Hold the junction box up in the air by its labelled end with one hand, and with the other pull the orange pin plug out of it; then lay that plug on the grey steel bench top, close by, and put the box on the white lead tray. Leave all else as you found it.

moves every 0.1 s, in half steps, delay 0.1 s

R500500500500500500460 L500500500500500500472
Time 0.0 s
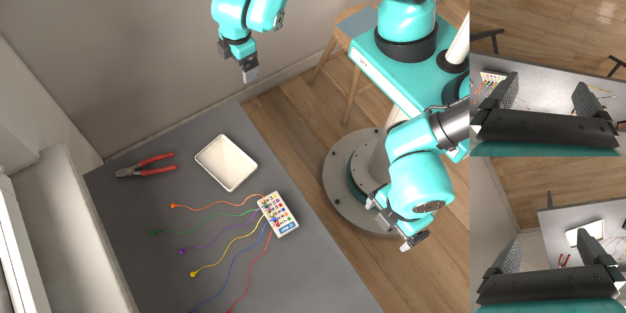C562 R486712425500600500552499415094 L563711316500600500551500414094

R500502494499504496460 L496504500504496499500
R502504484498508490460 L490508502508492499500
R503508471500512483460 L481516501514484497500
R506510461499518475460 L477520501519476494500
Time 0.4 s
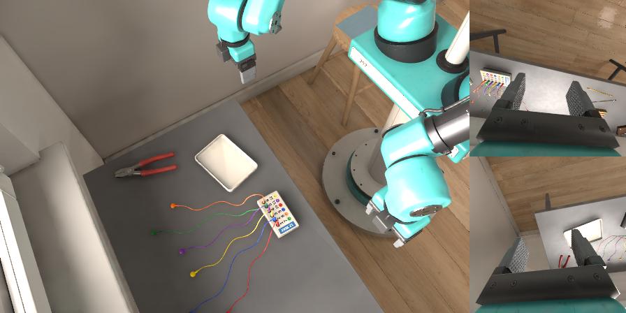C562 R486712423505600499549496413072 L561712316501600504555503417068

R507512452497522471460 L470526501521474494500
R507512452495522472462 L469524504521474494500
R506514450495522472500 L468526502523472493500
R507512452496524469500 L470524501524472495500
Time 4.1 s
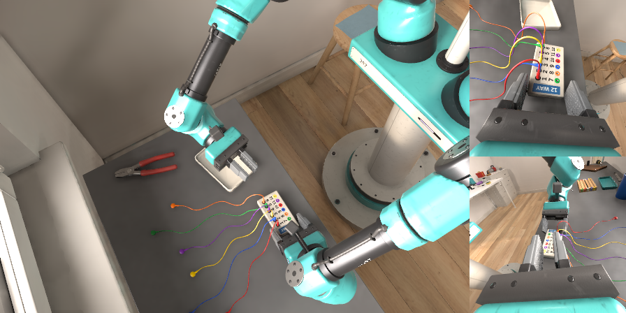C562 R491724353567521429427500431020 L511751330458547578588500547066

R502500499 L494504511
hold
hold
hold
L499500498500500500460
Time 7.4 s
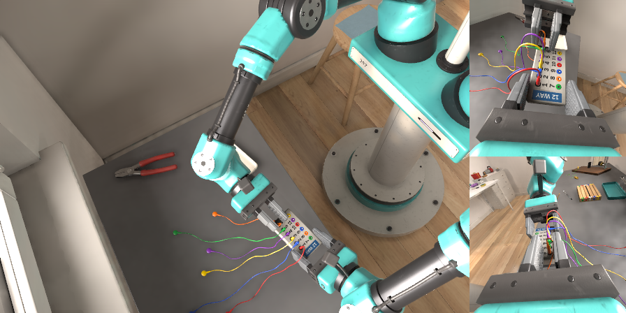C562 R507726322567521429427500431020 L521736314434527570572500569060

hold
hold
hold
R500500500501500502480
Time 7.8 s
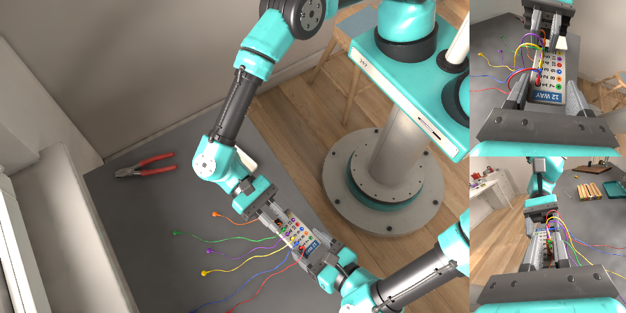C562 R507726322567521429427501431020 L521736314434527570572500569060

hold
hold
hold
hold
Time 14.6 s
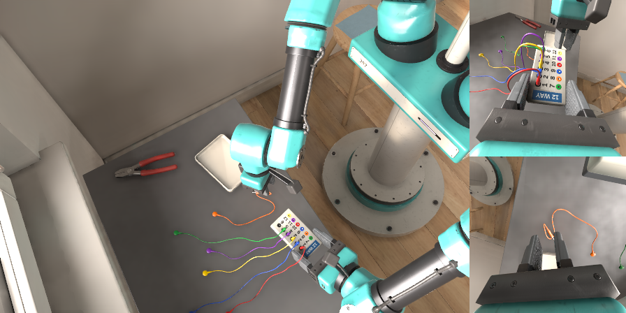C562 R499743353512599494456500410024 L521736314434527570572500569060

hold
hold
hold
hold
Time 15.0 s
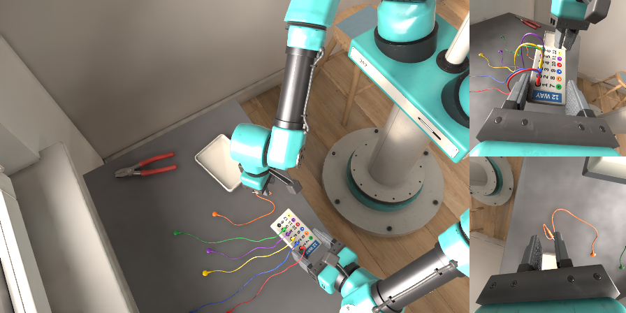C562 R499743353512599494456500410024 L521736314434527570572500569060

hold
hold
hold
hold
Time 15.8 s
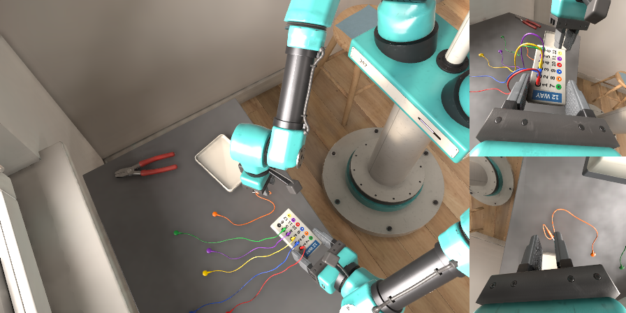C562 R499743353512599494455500410024 L521736314434527570572500569060

hold
hold
hold
hold
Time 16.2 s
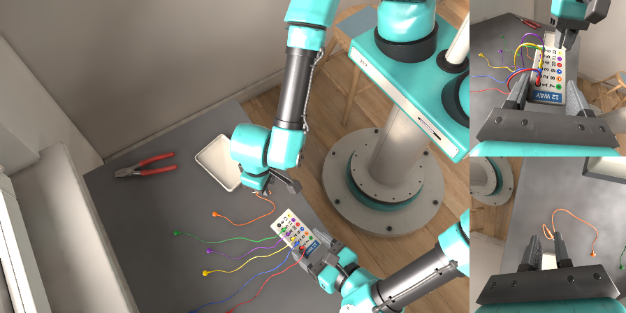C562 R499743353512599494455500410024 L521736314434527570572500569060

hold
hold
hold
hold
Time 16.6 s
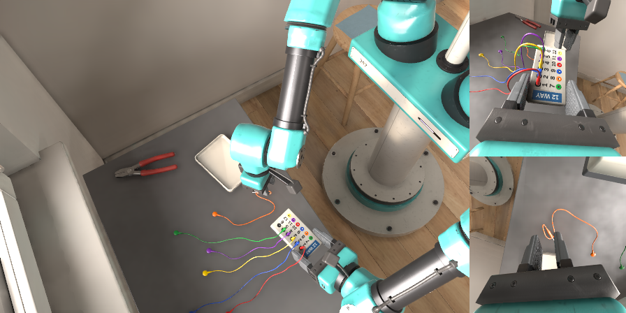C562 R499743353512599494455500410024 L521736314434527570572500569060

hold
hold
hold
hold
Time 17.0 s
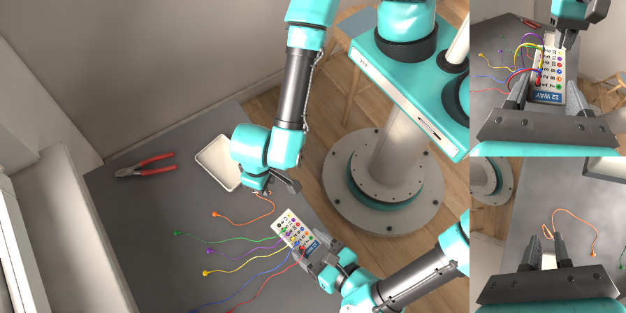C562 R499743353512599494455500410024 L521736314434527570572500569060

hold
hold
hold
hold
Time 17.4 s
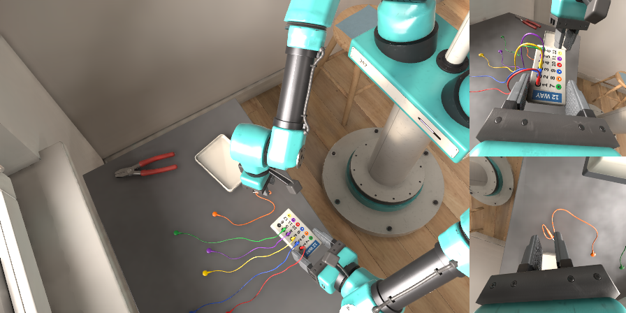C562 R499743353512599494455500410024 L521736314434527570572500569060

hold
hold
hold
hold
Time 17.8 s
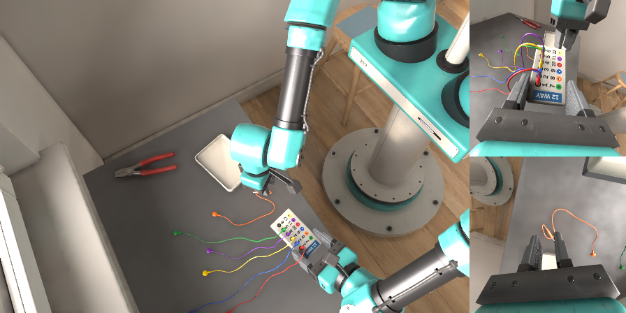C562 R499743353512599494455500410024 L521736314434527570572500569060

hold
hold
hold
hold
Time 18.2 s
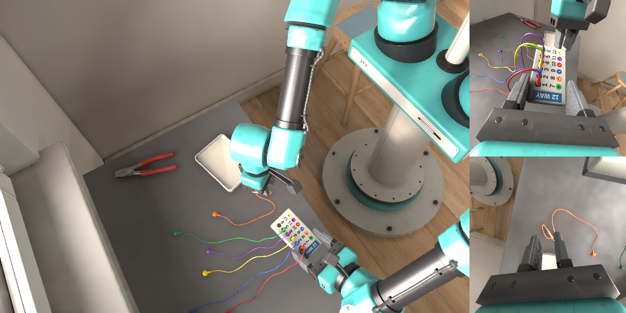C562 R499743353512599494455500410024 L521736314434527570572500569060

hold
hold
R502492488497508497540
R503482475495514493540
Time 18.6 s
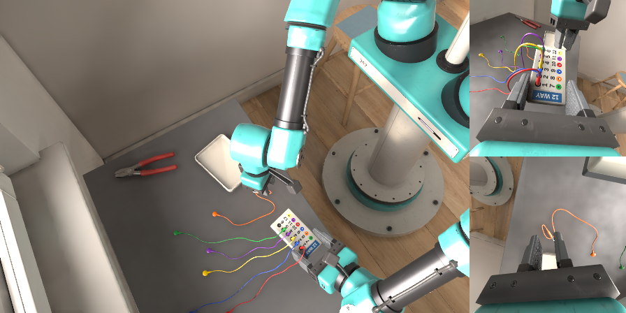C562 R499743353512599494455500411024 L521736314434527570572500569060

R505470459494522490540
R507464448490528487538
R506460444490530487500
R507464443490530487500
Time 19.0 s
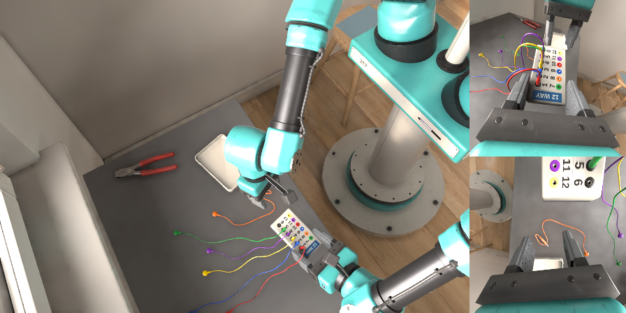C562 R500736344518597485439499421055 L521736314434527570572500569060

R514476449492524490500
R519490456495516493500
R524502462
R528510467
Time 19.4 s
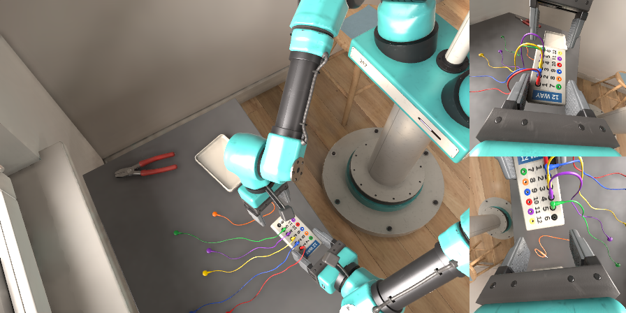C562 R503732333522595477427500431071 L521736314434527570572500569060

R524512473
R517510483
R510504492
hold
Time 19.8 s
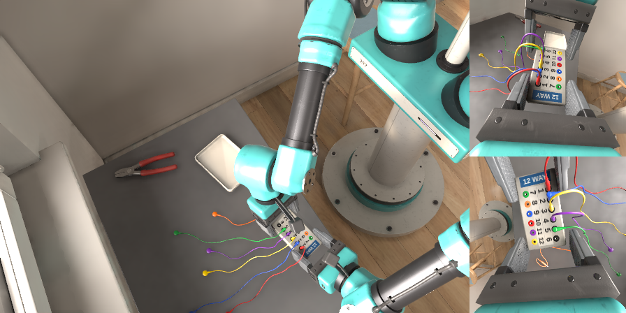C562 R507734328522595477427500431071 L521736314434527570572500569060

R500500500
hold
hold
R500500500499500498460
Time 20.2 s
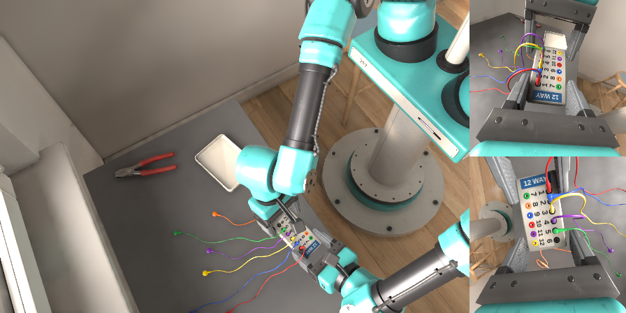C562 R508734328522595477427500431071 L521736314434527570572500569060

R500500500499500498460
R500500500500500500460
R500500500499500503490
R500500500498500501490
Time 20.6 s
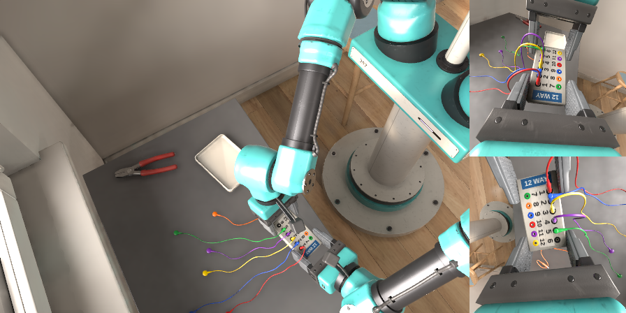C562 R508734328522595477427500431060 L521736314433527569572500569060

R500500500500500500490
hold
hold
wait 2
L500500500500500500510
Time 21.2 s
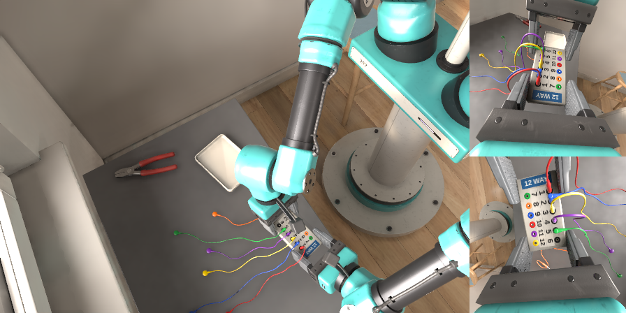C562 R508734328522595477427500431060 L521736314433527570572500569060

L500500500500500500505
hold
R500500500
R495498504 L505498496
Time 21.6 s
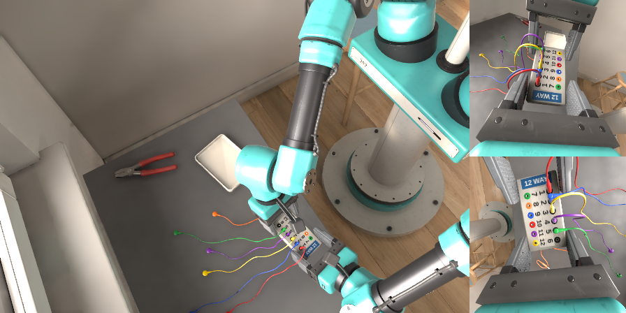C562 R508734328522595477427500431060 L521736314433527569572500569065

R486496512 L511496489
R474492527 L520490479
R461492543497500499500 L529484471
R450494559497500497500 L532476468
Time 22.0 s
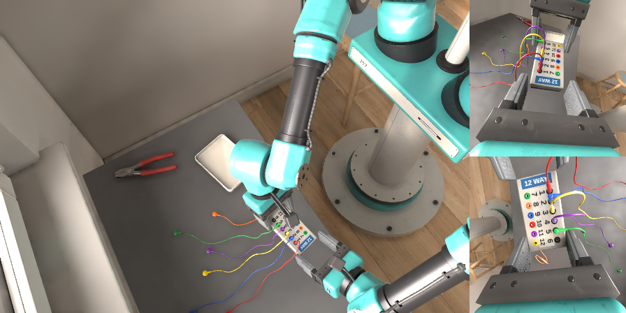C562 R504733332522595477427500431060 L524734311433527570572500569065

R446502569495500493500 L530472468
R444506574493500492500 L524474473
R443510579493500492500 L518482480
R441510579493500492500 L509492490
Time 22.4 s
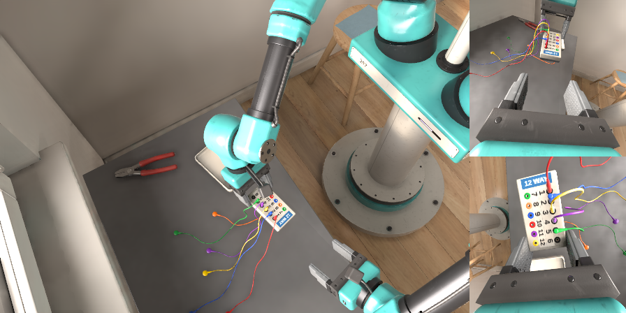C562 R492734347526592472427500431060 L530729304433527569572500569065

R442512577493500492500 L503496497
R442510577493500492500
R443510579493500492500
R445512578493500492500
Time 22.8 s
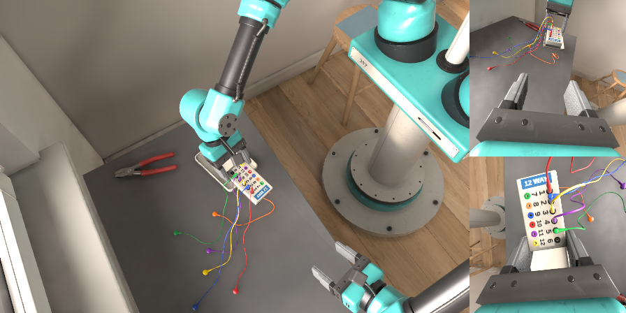C562 R479736365531589467427500431060 L531728303433527569572500569065

R446514575493500492500
R453522566495500493500
R461536552496500495500
R473540535497500497500
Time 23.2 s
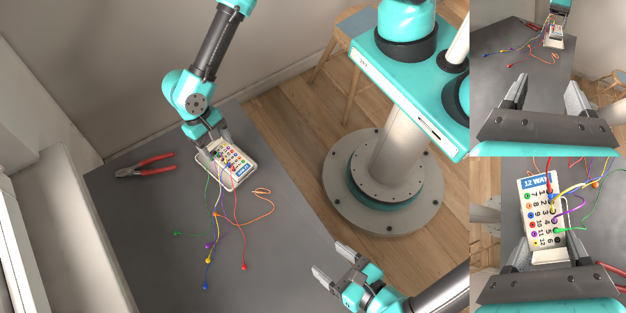C562 R469741380535586463427500431060 L531728303433527570572500569065

R481534523
R492520512
R498510505
hold
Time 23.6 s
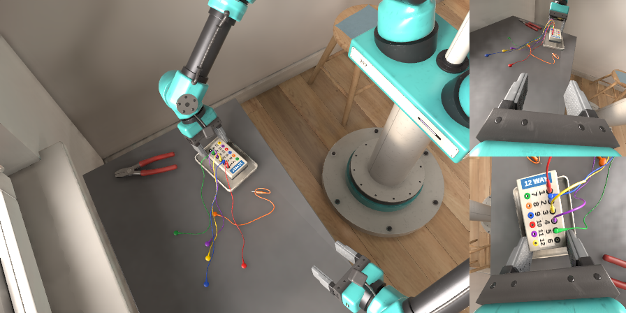C562 R465747385536585462427500431060 L531728303433527570572500569065

R500500500499500498500
hold
hold
hold
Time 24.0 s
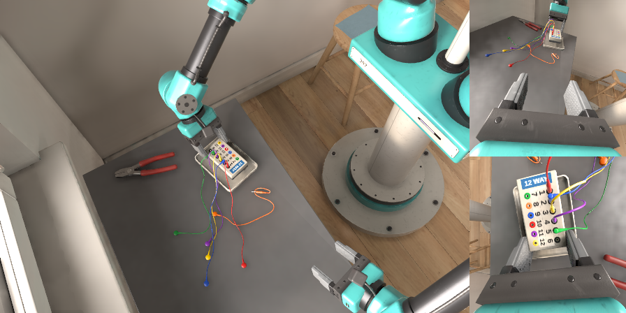C562 R465747385537585462427500431060 L531728303433527570572500569065

hold
hold
hold
R500508500
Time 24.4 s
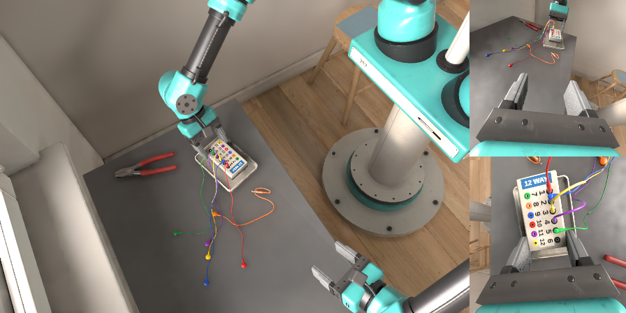C562 R465747385537585462427500431060 L531728303433527570572500569065

R500518500
R500524500
R500522500
R500518500
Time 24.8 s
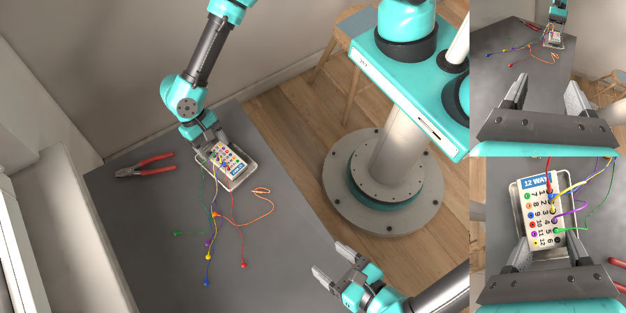C562 R465751385537585462427500431060 L531728303433527570572500569065

R500512500
hold
R500504500499502498500
hold
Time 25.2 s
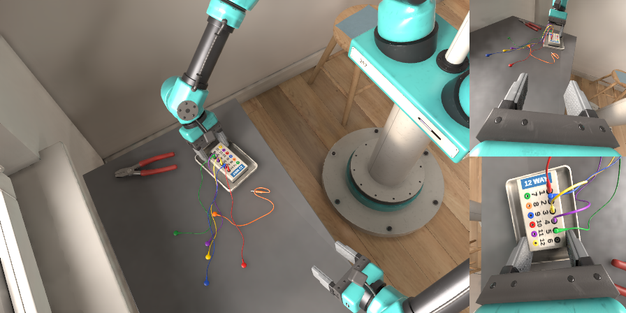C562 R465753385537585461427500431060 L531728303433527570572500569065

R500504500500500500500
R502504499500500500510
R502504499500500500505
R498500501
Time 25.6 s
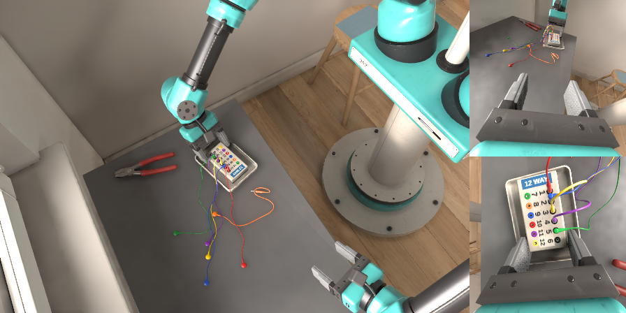C562 R466753385537584461427500432068 L531728303433527570572500569065

R492486507
R486470514
R478454522
R474440527
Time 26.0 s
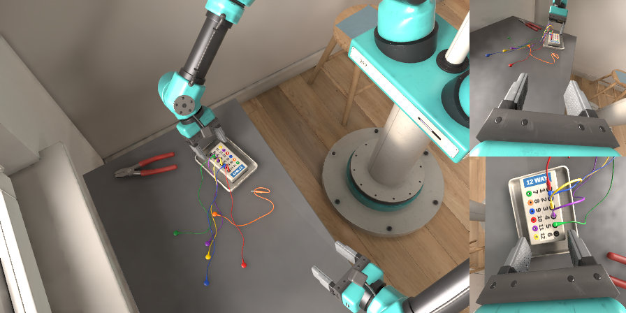C562 R463749387537584461427500432065 L531728303433527570572500569065

R473428528
R476422527
R480432521
R486448514
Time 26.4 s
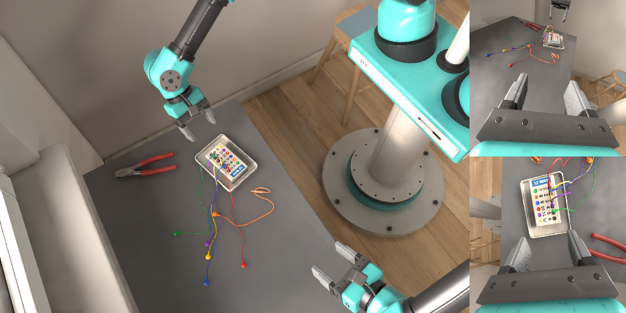C562 R458733393536584461427500432065 L531728303433527570572500569065

R494474507
hold
hold
hold
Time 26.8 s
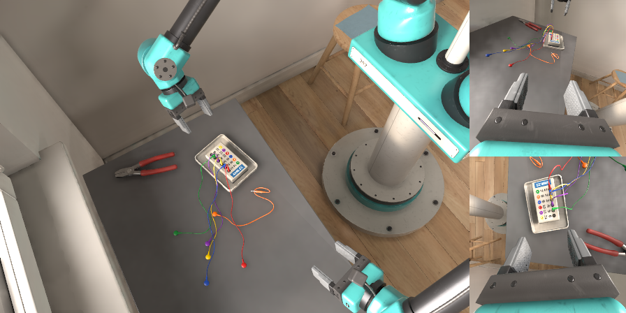C562 R457728394537584461427500432065 L531728303433527570572500569065

hold
hold
hold
hold
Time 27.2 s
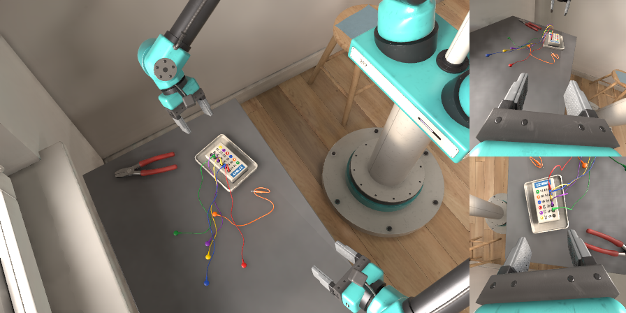C562 R457728394537584461427500432065 L531728303433527570572500569065

hold
hold
hold
hold
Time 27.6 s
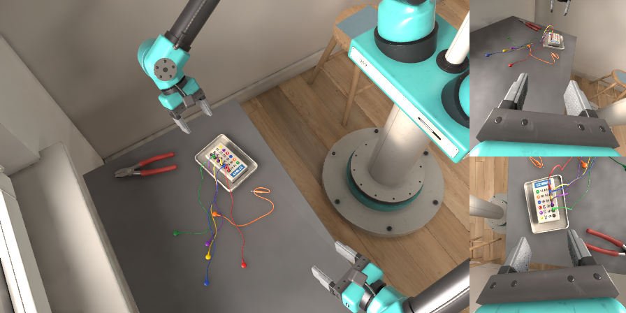C562 R457728394537584461427500432065 L531728303433527570572500569065

done
